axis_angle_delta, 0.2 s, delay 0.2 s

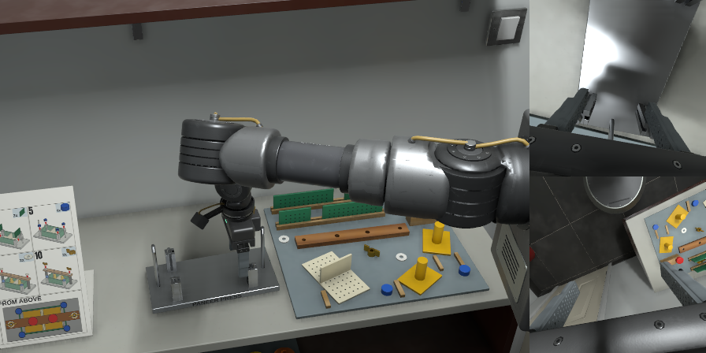R 380 -58 451, 0 0 -100, 0 100 0, 110. L 377 606 59, -1 1 -100, 96 26 -1, 78. Base. Camera -712 527 1066, 81 2 -59, 1 -100 -1

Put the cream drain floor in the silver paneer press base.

right position: 0.1 -0.3 0.0; rotation: 0.97 0.25 0.00 0.2
left position: 0.5 -1.0 0.2; rotation: -0.64 -0.63 -0.43 1.1; gripper: 7.8
base: 0.0 0.0 0.0
